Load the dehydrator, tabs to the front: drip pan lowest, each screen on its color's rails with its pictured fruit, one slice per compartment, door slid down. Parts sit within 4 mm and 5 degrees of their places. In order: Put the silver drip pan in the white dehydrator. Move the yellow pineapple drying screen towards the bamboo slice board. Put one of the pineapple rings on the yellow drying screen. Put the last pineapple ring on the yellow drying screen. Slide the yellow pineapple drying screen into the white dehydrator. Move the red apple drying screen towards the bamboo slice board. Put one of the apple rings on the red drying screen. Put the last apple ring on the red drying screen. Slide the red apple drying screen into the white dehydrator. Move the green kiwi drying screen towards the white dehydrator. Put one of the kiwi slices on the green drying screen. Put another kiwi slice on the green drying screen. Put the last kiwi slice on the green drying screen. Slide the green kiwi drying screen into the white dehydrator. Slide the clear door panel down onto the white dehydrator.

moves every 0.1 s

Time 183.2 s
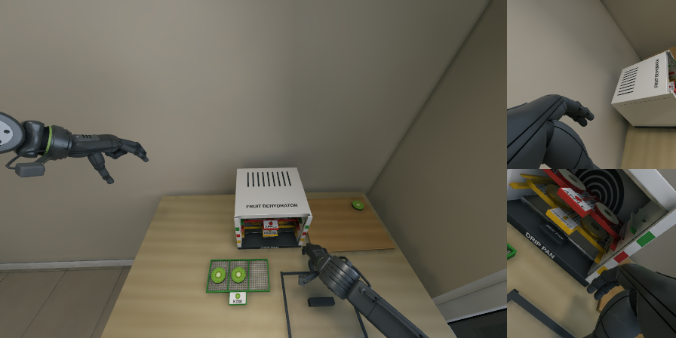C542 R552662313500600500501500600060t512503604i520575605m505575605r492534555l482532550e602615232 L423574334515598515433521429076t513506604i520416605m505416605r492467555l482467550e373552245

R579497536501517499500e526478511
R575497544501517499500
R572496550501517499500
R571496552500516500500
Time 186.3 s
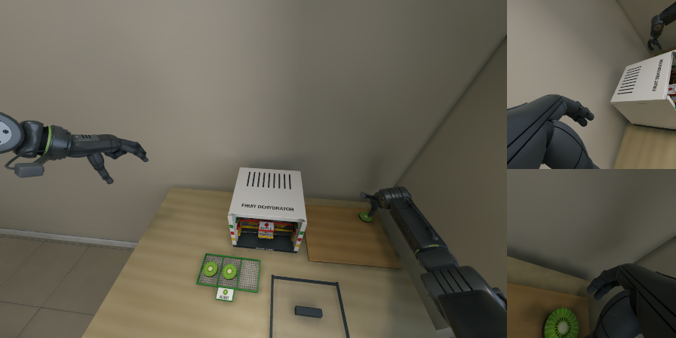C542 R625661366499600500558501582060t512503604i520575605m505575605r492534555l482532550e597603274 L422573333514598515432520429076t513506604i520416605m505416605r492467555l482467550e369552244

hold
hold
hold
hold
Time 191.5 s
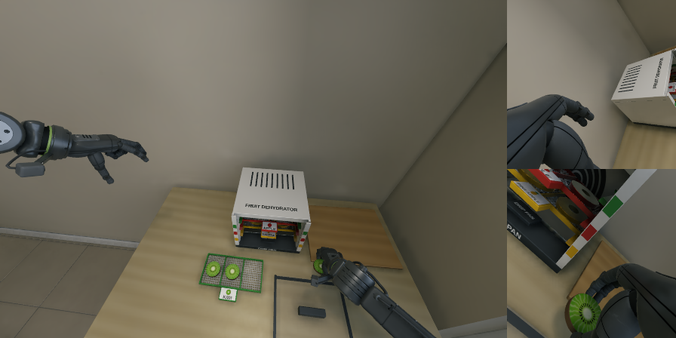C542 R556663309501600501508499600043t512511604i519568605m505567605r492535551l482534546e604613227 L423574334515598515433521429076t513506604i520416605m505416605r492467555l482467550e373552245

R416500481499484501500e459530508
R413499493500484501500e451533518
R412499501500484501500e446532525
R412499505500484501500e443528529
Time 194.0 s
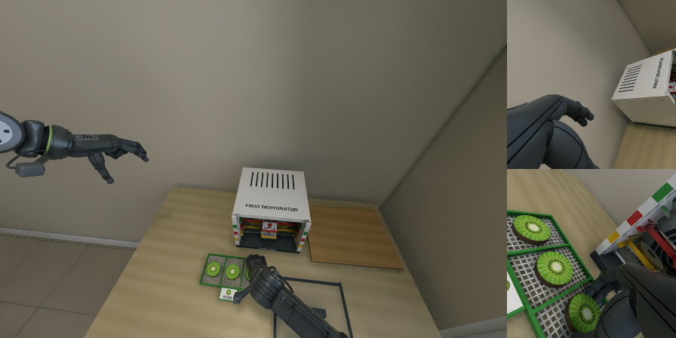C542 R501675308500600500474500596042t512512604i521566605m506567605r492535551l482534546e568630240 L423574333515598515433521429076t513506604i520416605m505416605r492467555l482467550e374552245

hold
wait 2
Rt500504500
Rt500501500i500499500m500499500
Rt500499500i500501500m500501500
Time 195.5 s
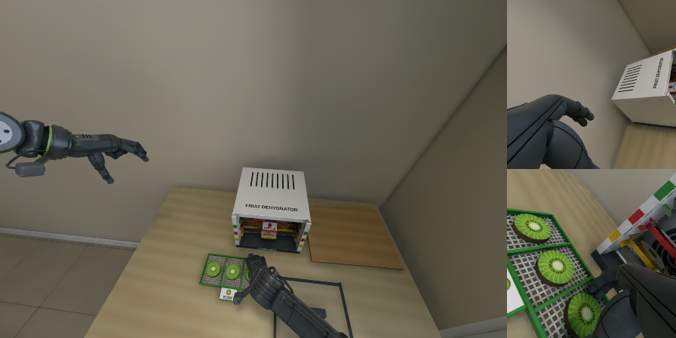C542 R501675308500600500474500596060t512503604i520575605m506576605r492534554l482533549e568630240 L423574334515598515433521429076t513506604i520416605m505416605r492467555l482467550e374552245

Rl500500501
Rr500499501l500500501
R501497499
R501487499
R499477498500498500500
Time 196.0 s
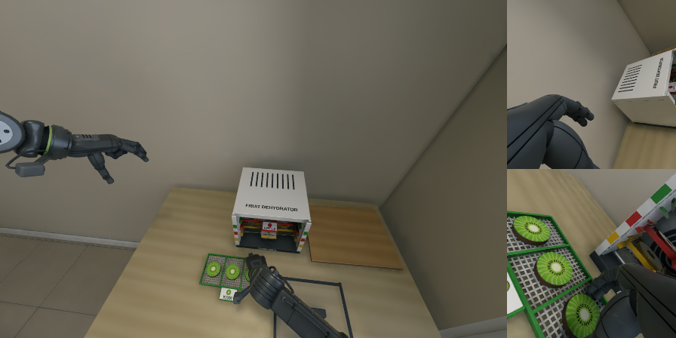C542 R501673308500600500474500596060t512503604i520575605m506576605r492534555l482533550e568630240 L423574334515598515433521429076t513506604i520416605m505416605r492467555l482467550e374552245

R495471495500491500500
R490471491500482500500
R487480488500475500500
R485490487500471500500e517493522
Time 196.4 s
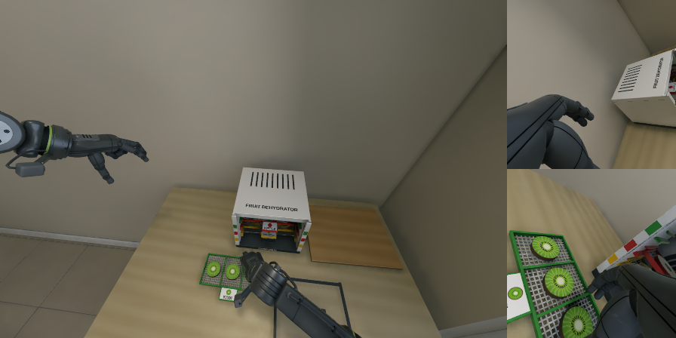C542 R497665305500600500455500589060t512503604i520575605m506576605r492534555l482533550e571629243 L423574334515598515433521429076t513506604i520416605m505416605r492467555l482467550e374552245

R483496486500469500500e516492525
R483500486500468500500
R483501485500468500500
R483501485500468501500
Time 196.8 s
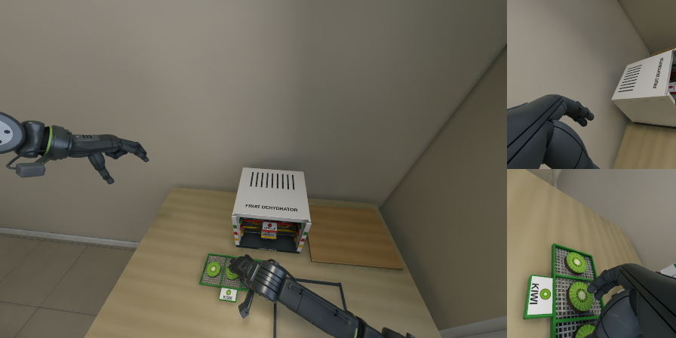C542 R492665301501600500429500571060t512503604i520575605m506576605r492534555l482533550e575627251 L423574333515598515433521429076t513506604i520416605m505416605r492467555l482467550e374552245

R483501485500468501500
R483501485499468501500
R483501486499468500500
R483500486499468500500
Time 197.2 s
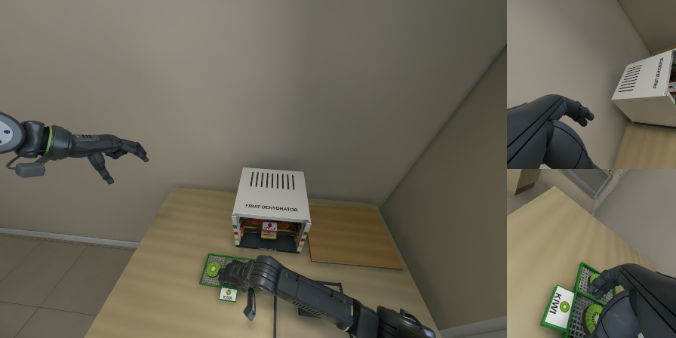C542 R485665296501600500407500536060t512503604i520575605m506576605r492534555l482533550e576624260 L423574333515598515433521429076t513506604i520416605m505416605r492467555l482467550e374552245

R485500488500472500500
R488500490500477501500
R493500493500486501500
hold
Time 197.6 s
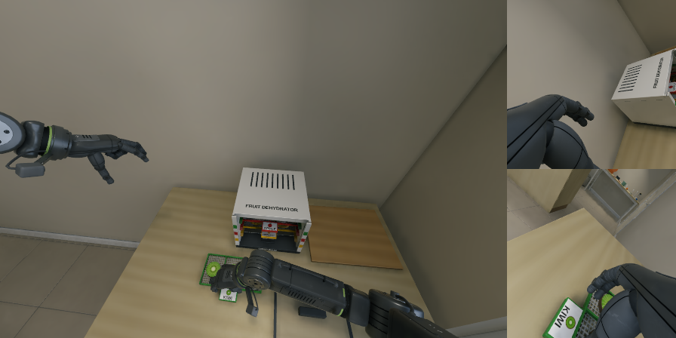C542 R481665293500600501401500513060t512503604i520575605m506576605r492534555l482533550e575622267 L423574333515598515433521429076t513506604i520416605m505416605r492467555l482467550e374552244

hold
hold
R501500499
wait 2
Rt500498500i500503500m500503500
Rt500492500i500508500m500508500
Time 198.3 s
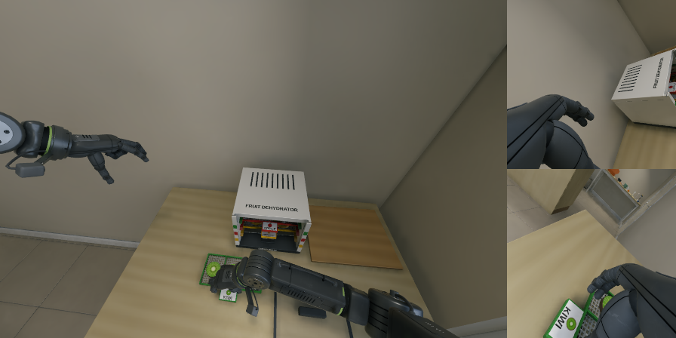C542 R481666293500600500401500512063t512501604i520577605m506577605r492534555l482533550e575622268 L423574333515598515433521429076t513506604i520416605m505416605r492467555l482467550e374552244

hold
hold
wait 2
R501501499
R501508497
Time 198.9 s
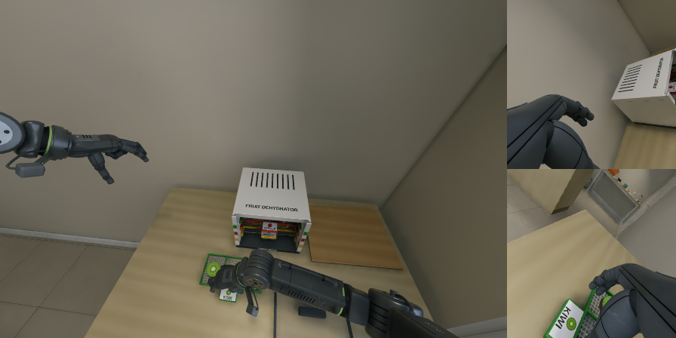C542 R481666293500600500401500512076t512494604i520583605m506583605r492534555l482533550e575622268 L423574333515598515433521429076t513506604i520416605m505416605r492467555l482467550e374552244

R500517496
R500522496
R501523498
R502521500
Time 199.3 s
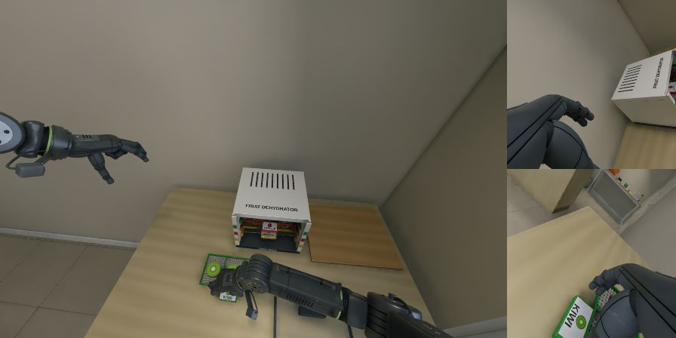C542 R481671292500600500401500512076t512495604i520583605m506583605r492534555l482533550e574623266 L423574333515598515433521429076t513506604i520416605m505416605r492467555l482467550e374552245

R502518501
R502512501
R501506501500500500500
hold
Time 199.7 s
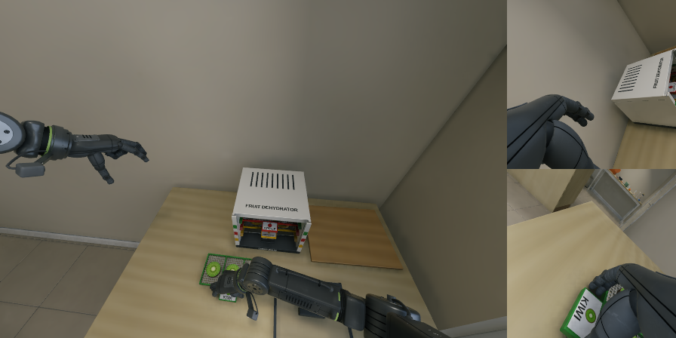C542 R481677293500600500401500512076t512495604i520583605m506583605r492534555l482533550e573623266 L423574333515598515433521429076t513506604i520416605m505416605r492467555l482467550e374552245

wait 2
Rm499501500
Rt501505500i500494500m499495500
Rm499494500
R501500499t500505500i500494500
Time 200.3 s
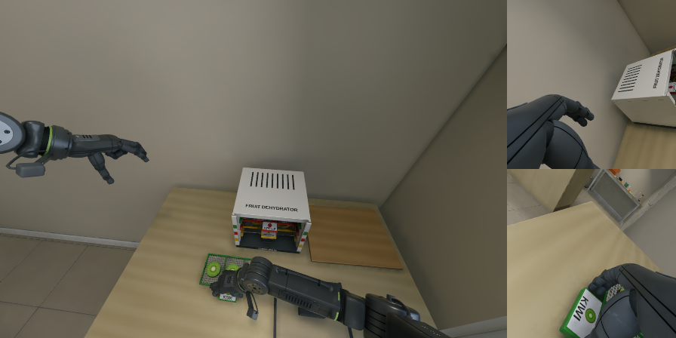C542 R481677293500600500401500512069t513498605i520579605m505582605r492534555l482533550e573623266 L423574333515598515433521429076t513506604i520416605m505416605r492467555l482467550e374552245

Rt500505500i500494500m500494501
Rt500505500i500494500m500494501
Rt500505500i500494500
Rt500505500i500494500m500495500
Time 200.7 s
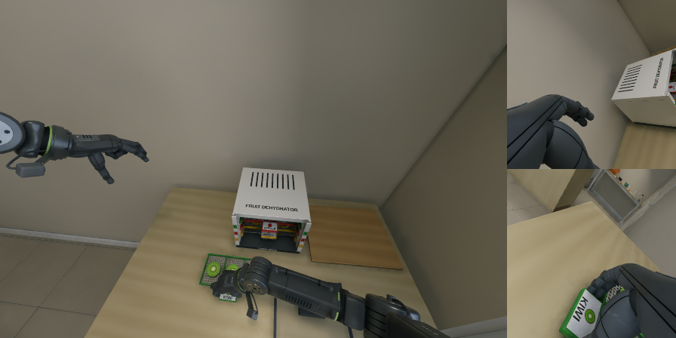C542 R481677293500600500401500512058t513504604i520572605m505577605r492534555l482533550e573623266 L423574333515598515433521429076t513506604i520416605m505416605r492467555l482467550e374552245

Rt499500500i500499500m500495500
Rt500499500m500495500
Rm500495500
Rm500495500
Rm500495500
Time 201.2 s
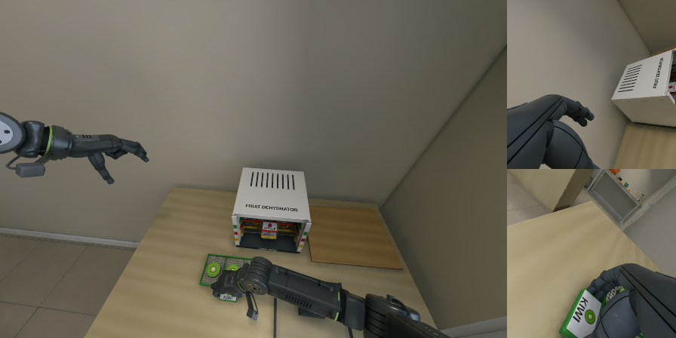C542 R481677293500600500401500512057t512502604i520572605m505573605r492534555l482533550e573623266 L423574333515598515433521429076t513506604i520416605m505416605r492467555l482467550e374552245

Rm500495500
Rm500495500
hold
Rt501508500i500496500m500497500
Rt501522499i499490500m500492499r500500498l500501498
Rt502533495i499484498m500486497l501500498
Rt502534494i499483498m500484497r500500497l501500498
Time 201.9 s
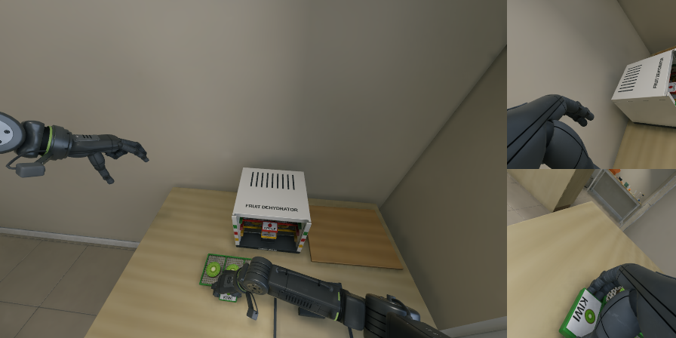C542 R481677293500600500401500512053t513505605i520571605m505571605r492534554l482533549e573623266 L423574333515598515433521429076t513506604i520416605m505416605r492467555l482467550e374552245

Rt502534493i498481497m499482496l501500498
Rr500500498
Ri498481497r500500498l500500498
Rm500482496r500500498l500500498
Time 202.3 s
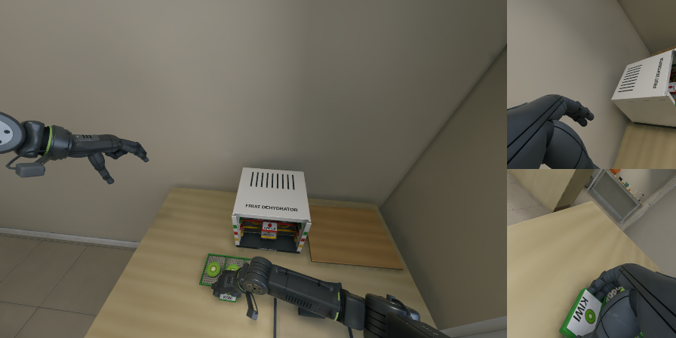C542 R481677293500600500401500512052t512506605i519570605m505570605r492533551l482533546e573623266 L423574333515598515433521429076t513506604i520416605m505416605r492467555l482467550e374552245

hold
Rr500500498l500500498
R501498498506500499500
R501495497512500498500
R501491497517499498500r500501499l500501499
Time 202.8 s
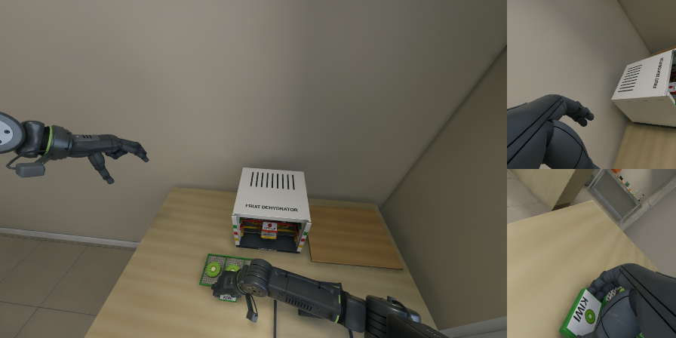C542 R481676293501600505401500512052t512506605i520570605m505570605r492533549l482533544e573623265 L423574333515598515433521429076t513506604i520416605m505416605r492467555l482467550e374552244

R501486497518499498500
R503477497514500498500
R506469497509500499500
R516463496r499501499l500501500
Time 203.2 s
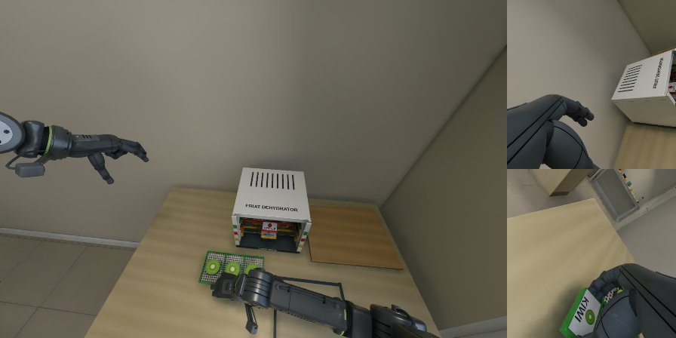C542 R482670293503598522401500512052t513506605i520570605m505570605r492534548l482534543e575624262 L423574333515598515433521429076t513506604i520416605m505416605r492467555l482467550e374552245

R526461496
R535461495
R538461494
R540461493500499500500
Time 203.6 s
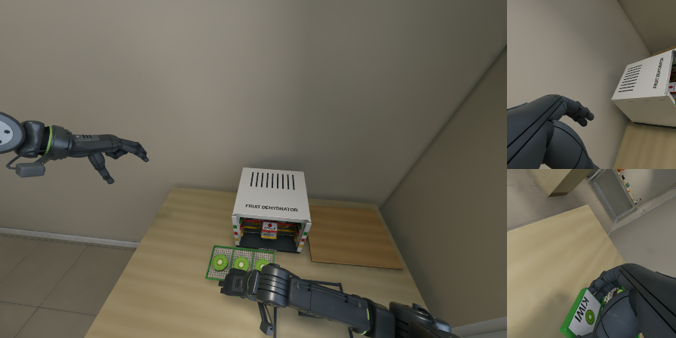C542 R491657291503597523401500511052t513506605i520570605m505570605r491535548l482535543e585620262 L423574333515598515433521429076t513506604i520416605m505416605r492467555l482467550e374552244

R539461493
R539462494
R538464496
R534468502
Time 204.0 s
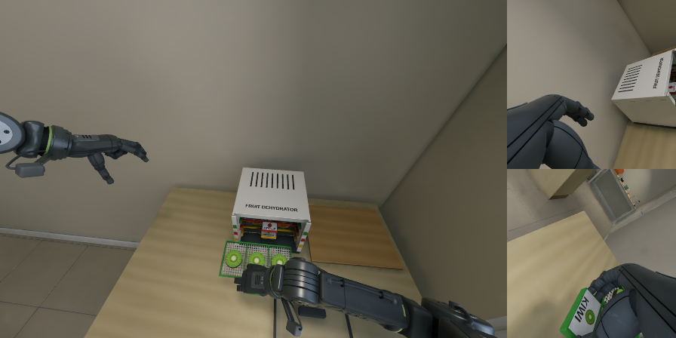C542 R503645290502597523401500511052t513506605i520570605m505570605r491535548l482535543e597613262 L423574333515598515433521429076t513506604i520416605m505416605r492467555l482467550e374552245

R529475510
R520484516
R512492518
R506497513
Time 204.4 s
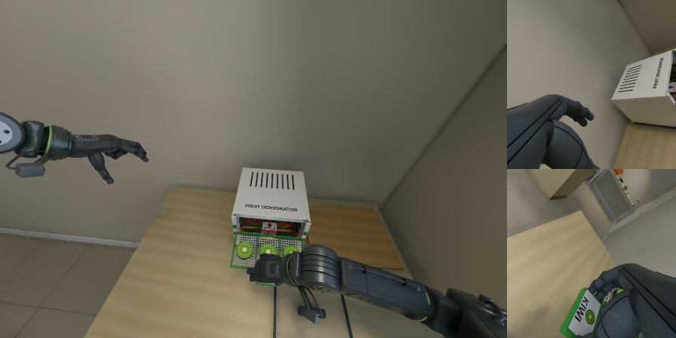C542 R510638293502597523401500510052t513506605i520570605m505570605r491535548l482535543e604607264 L423574333515598515433521429076t513506604i520416605m505416605r492467555l482467550e373552245

hold
hold
hold
R501500499
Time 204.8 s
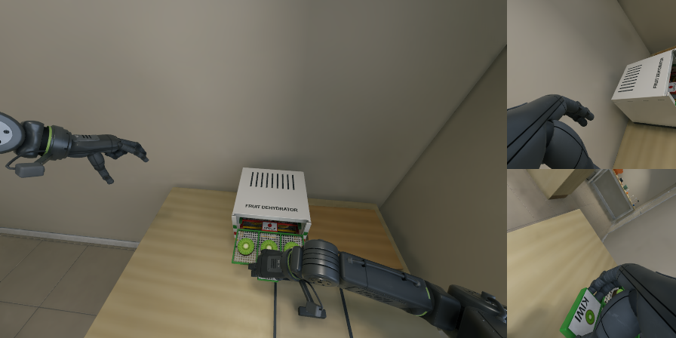C542 R511638296502597523401500510052t513506605i520570605m505570605r491535548l482535543e604606264 L423574333515598515433521429076t513506604i520416605m505416605r492467555l482467550e374552244

hold
R501500501
R501499502499500500500
R501499504497500500500
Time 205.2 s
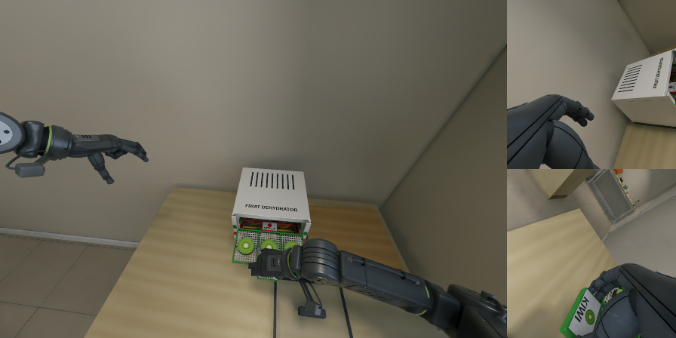C542 R511638297502597522401500511052t513506605i520570605m505570605r491535548l482535543e604606265 L423574333515598515433521429076t513506604i520416605m505416605r492467555l482467550e373552244

R501499504496500500500
R501499505496500500500
R501499505
R501500506
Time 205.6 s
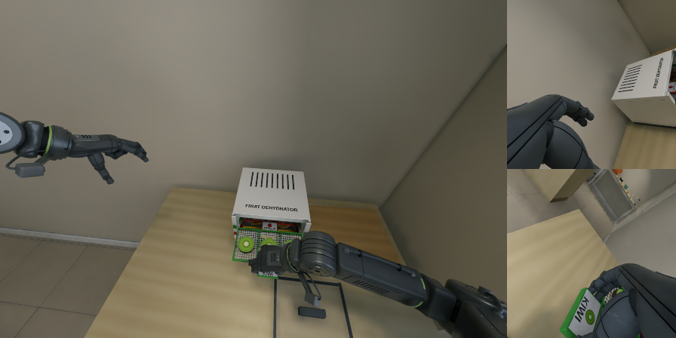C542 R511638299503598518401501511052t513506605i520570605m505570605r491535548l482535543e603605267 L423574333515598515433521429076t513506604i520416605m505416605r492467555l482467550e373552244

R501500506
R501499506500500500500
R502499506
R502499506
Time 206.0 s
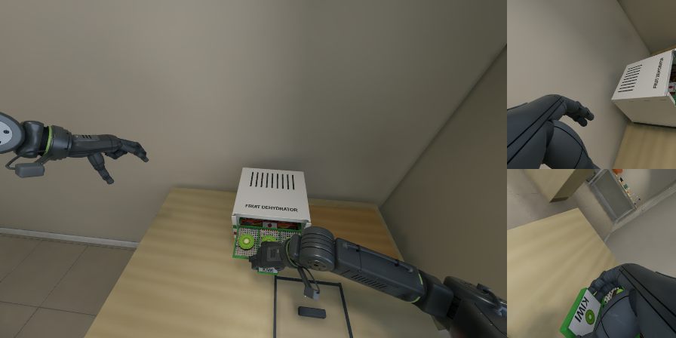C542 R512638301503598517401501510052t513506605i520570605m505570605r491535548l482535543e603605268 L423574333515598515433521429076t513506604i520416605m505416605r492467555l482467550e373552244

R502500506
R502500506t501534493i499482498r500501499
R501499506
R501499506
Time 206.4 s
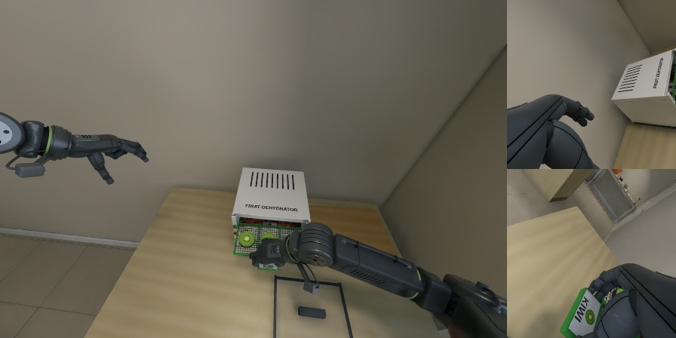C542 R512639303503598517401501511052t512506605i520570605m505570605r491536547l482535543e603604269 L423574333515598515433521429076t513506604i520416605m505416605r492467555l482467550e373552244

R501499506
R502499505
hold
hold
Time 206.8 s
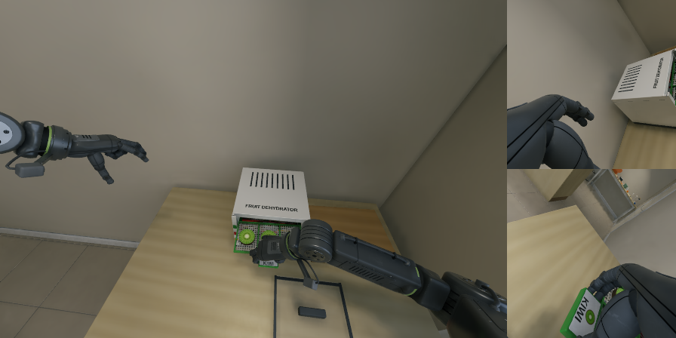C542 R512639305503598517401501511052t512506605i520570605m506570605r491536547l482535543e603604270 L423574333515598515433521429076t513506604i520416605m505416605r492467555l482467550e374552244

hold
hold
R501499502499501501500
R501499506498502501500
R501499510
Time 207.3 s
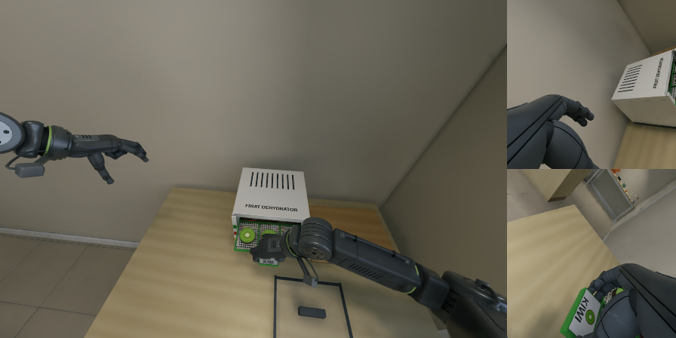C542 R512639306502599516401500512052t512506605i520570605m506570605r491536547l482535543e603604270 L423574333515598515433521429076t513506604i520416605m505416605r492467555l482467550e373552244

R502499513
R503500517
R503499521
R504499525t503534493m499482495
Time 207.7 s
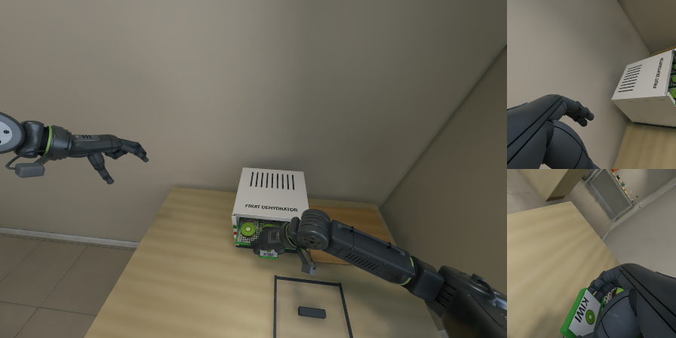C542 R513639312502599515401500512052t512506605i520570605m506570605r491536547l482535543e602603272 L423574333515598515433521429076t513506604i520416605m505416605r492467555l482467550e373552244

R504499527
R504499527
R503499524
R502499516
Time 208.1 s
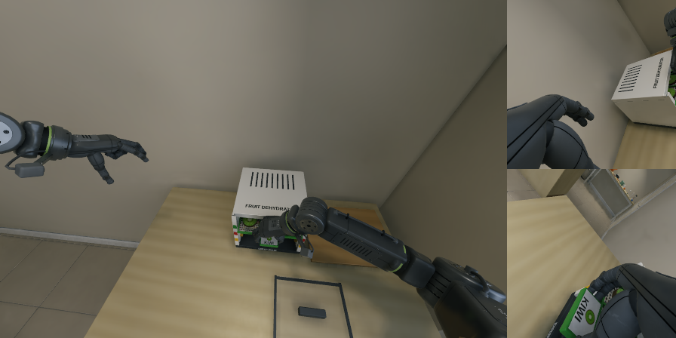C542 R514639321502599515401500512052t512506605i520570605m505570605r491536547l482535543e600602276 L423574333515598515433521429076t513506604i520416605m505416605r492467555l482467550e373552244

hold
hold
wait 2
R501499499
R502499499503500500500t502528495i499485498m499486496
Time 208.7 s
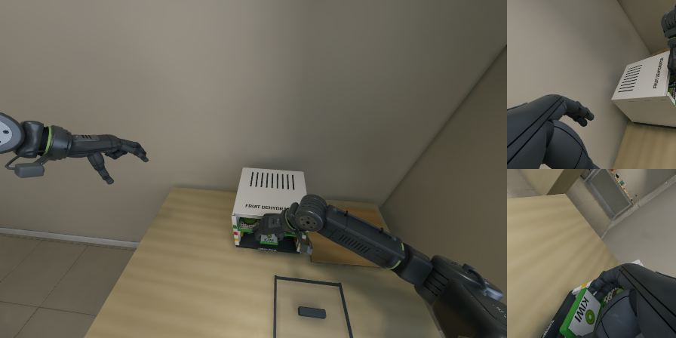C542 R514639323502599515401500512052t512506605i520570605m505570605r491536547l482535543e599602277 L423574333515598515433521429076t513506604i520416605m505416605r492467555l482467550e373552244

R502499500508500500500t502523497i499488499m500488497
R502499501513500500500t501519498i500490499m500490497
R502499501516500500500t501517499i500491500m500491498
R503499501517500500500t500515499i500492500m499492498
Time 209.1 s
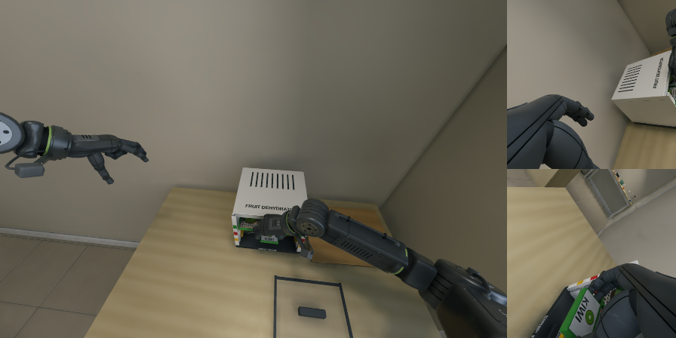C542 R514639324502596526401499512053t513505604i521570605m505570605r491536547l482535543e600603274 L423574333515598515433521429076t513506604i520416605m505416605r492467555l482467550e374552244

R503499501517499500500t500514499
R502499501517499500500t500513500i499493500m500493499
R502499502517500499500
R502500501517500499500t501512500i499494500
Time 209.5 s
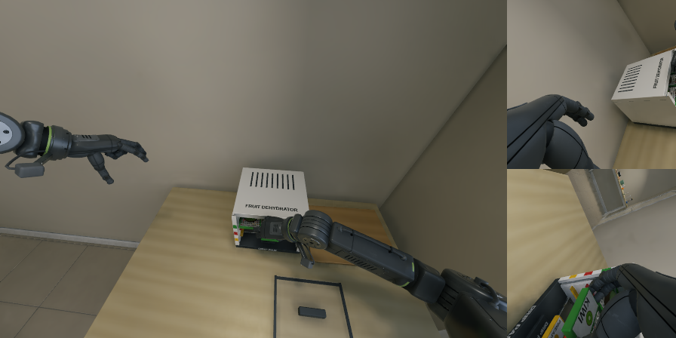C542 R514638325502590544401497511053t512504605i521570606m505570606r491536547l482535543e602604270 L423574333515598515433521429076t513506604i520416605m505416605r492467555l482467550e374552244

R502500502518500499500
R502500502518500500500m499493498
R502500502518500500500
R502501502518500500500t500511500m500494499
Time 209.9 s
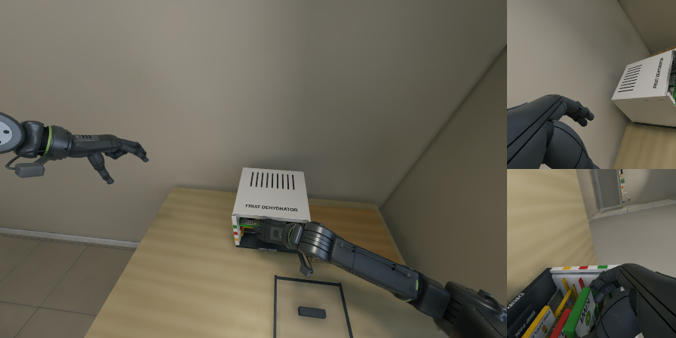C542 R515638327503579561401495510053t513504605i521570606m504569605r491536547l482535543e603607265 L423574333515598515433521429076t513506604i520416605m505416605r492467555l482467550e374552244

R502501502518499499500m501496500
R502501502517499499500m501497500
R502501502517500499500i499493499
R502502502518500500500
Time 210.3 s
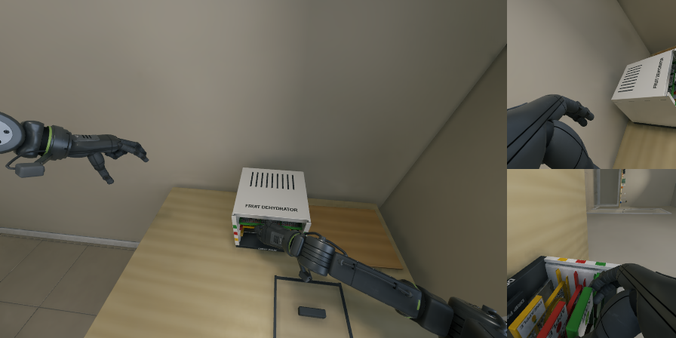C542 R515638328502567574401494509052t513505605i521571606m505568605r491536547l482535543e603610259 L423574333515598515433521429076t513506604i520416605m505416605r492467555l482467550e373552244

R501502502518500500500
R501502502518500500500
R501501502518500499500
R502502503518500499500
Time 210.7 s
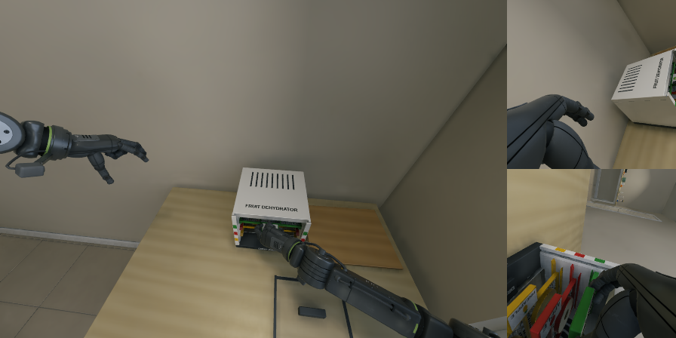C542 R515638330503549587401492507051t513505605i521571605m505566605r491536547l482535543e600614252 L423574333515598515433521429076t513506604i520416605m505416605r492467555l482467550e373552245

R502502503518500499500
R502502503517500500500
R501501502517499500500
R501501503516500500500
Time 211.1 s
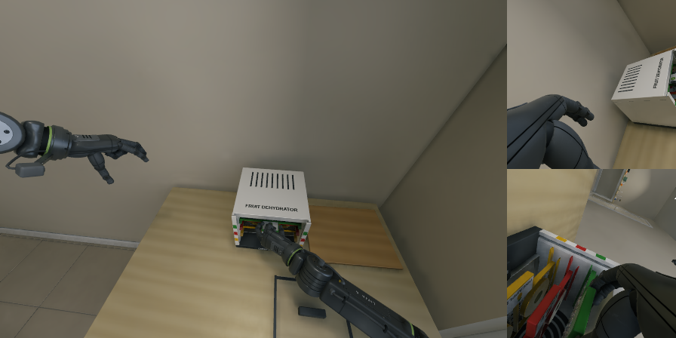C542 R515639332502531595401491505050t513505605i521571605m505565605r491536547l482535543e595619243 L423574333515598515433521429076t513506604i520416605m505416605r492467555l482467550e374552245

R502502502515500499500
R502502502511500499500
R502502502507500499500
R502501504504500500500
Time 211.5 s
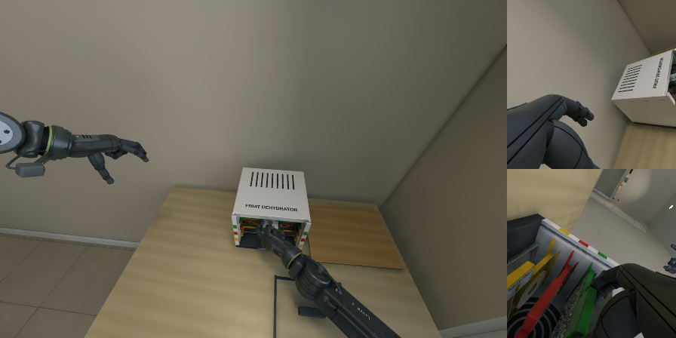C542 R516639333502517599400492504050t513505605i521571605m505565605r491536547l482535543e588624235 L423574334515598515433521429076t513506604i520416605m505416605r492467555l482467550e374552245

R502500504
R501499504
R501499504
R501499504
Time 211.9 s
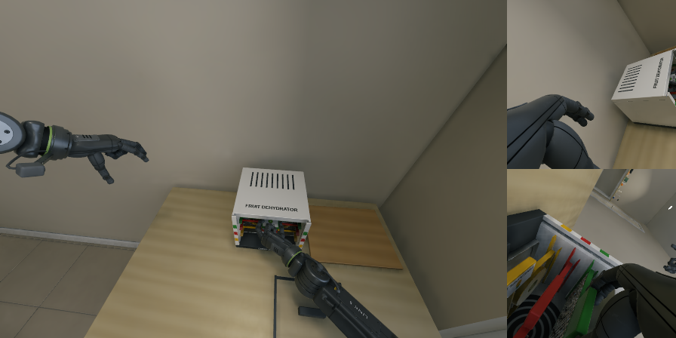C542 R516639335502515599400491503050t513505605i521571605m505565605r491536547l482535543e587624235 L423574334515598515433521429076t513506604i520416605m505416605r492467555l482467550e374552245

R502500504
R502499504
R502499504
R501499504
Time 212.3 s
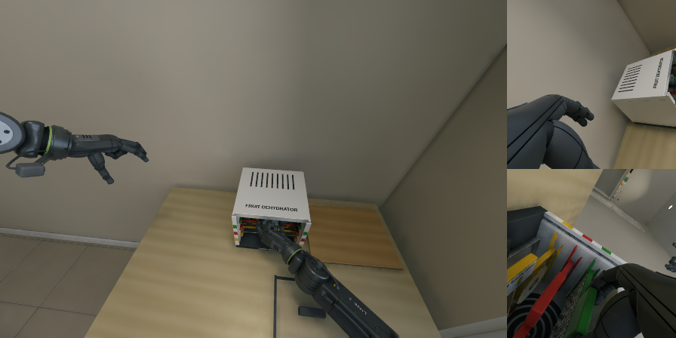C542 R516639336502515599400491503050t513505605i521571605m505565605r491536547l482535543e587624237 L423574333515598515433521429076t513506604i520416605m505416605r492467555l482467550e374552245

R501500503
R501500503
hold
Rt501509500i498492500
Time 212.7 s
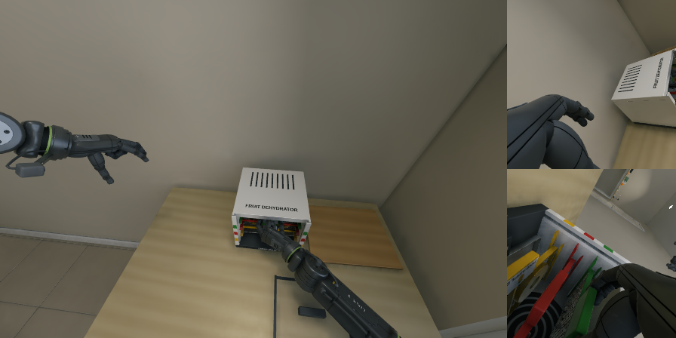C542 R516639338502516599400491503050t513505605i521571605m505565605r491536547l482535543e587624238 L423574333515598515433521429076t513506604i520416605m505416605r492467555l482467550e374552245

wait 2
Rt501504500i500496500
Rt500499500i501500500
Ri500501500m500501500
Rt500498500i500502500m500502500
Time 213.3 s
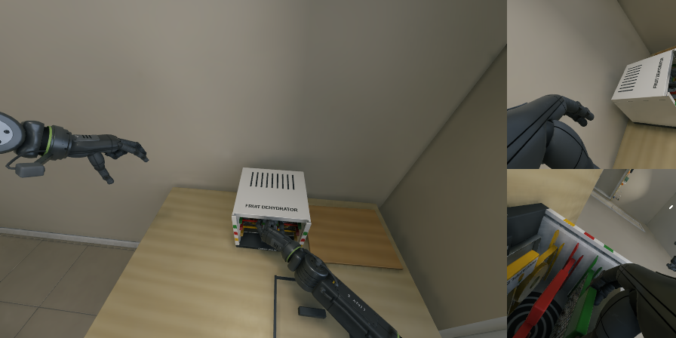C542 R516639338502515599400491503053t513504605i521573605m505566605r491536547l482535543e587624238 L423574333515598515433521429076t513506604i520416605m505416605r492467555l482467550e374552245

Rt500498500i500502500m500503500
Rt500497500i500503500m500504500
Rt500492500i500508500m500513501r500499503l500500501
Rt500491500i499509500m500515501l501498503
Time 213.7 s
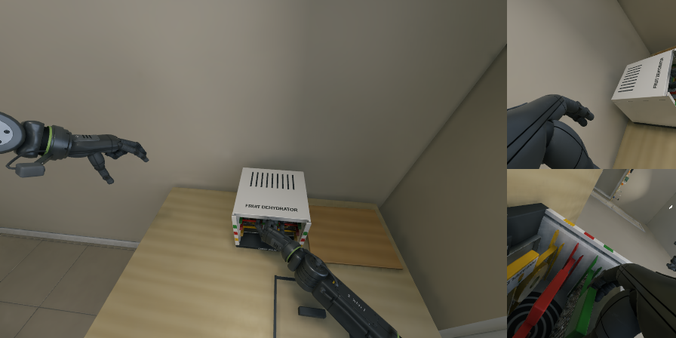C542 R516639338502515599400491503062t513500605i521577606m505572605r491536547l482535543e587624238 L423574333515598515433521429076t513506604i520416605m505416605r492467555l482467550e374552245

Rt500495500m500512500r500498504l500498504
Rr500499504l500499502
R501499498r500500503l500500501
Rr500500503l501500501
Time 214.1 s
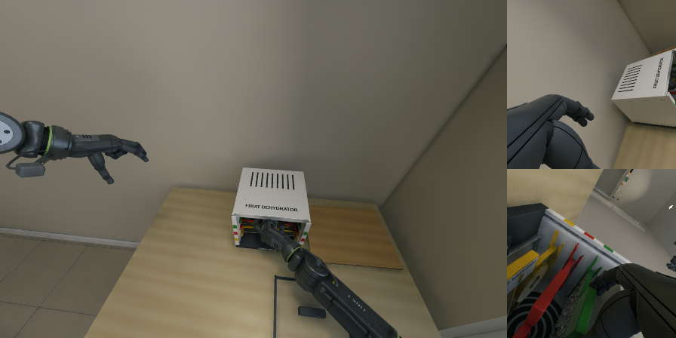C542 R516639338502515599400491503076t513495605i520584605m505583605r492534553l482533547e587624238 L423574333515598515433521429076t513506604i520416605m505416605r492467555l482467550e374552245

hold
Rr500500502l500500501
R501499493l500500501
R500499484r500500501l500500501
R499498474l500500501
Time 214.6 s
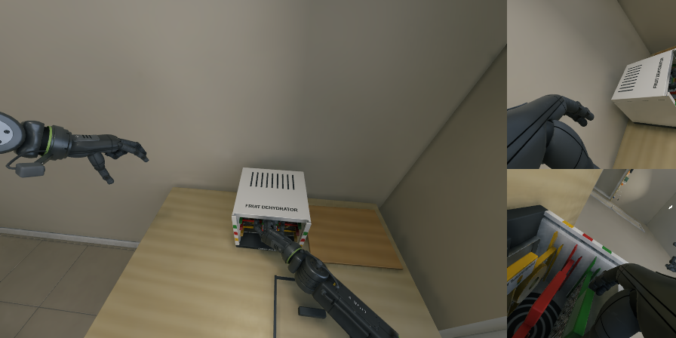C542 R516639336502515599400491503076t513495605i520584605m505584605r492534555l482533548e587624236 L423574333515598515433521429076t513506604i520416605m505416605r492467555l482467550e374552244

R497497466l500500501
R498498461498502502500
R499499457496504504500l501500501
R502501458492507508500
